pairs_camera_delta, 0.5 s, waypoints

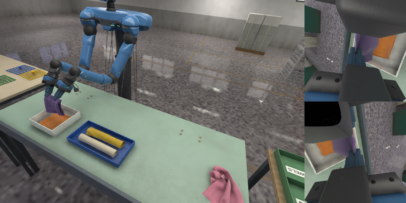R -728 -45 1028, -18 98 -12, -28 -17 -95, 5. L -656 -22 1005, -58 81 0, 27 19 94, 4. Base. Camera 824, 8 -81 -58

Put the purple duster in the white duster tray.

R: position x=-45 y=+64 z=-47 rotation rx=-2.6 ry=-0.6 rz=+1.1 grip=-2 | L: position x=-45 y=+65 z=-46 rotation rx=-2.5 ry=-0.6 rz=+0.5 grip=-4 | base forward=+0 left=+0 turn_left=+0.0
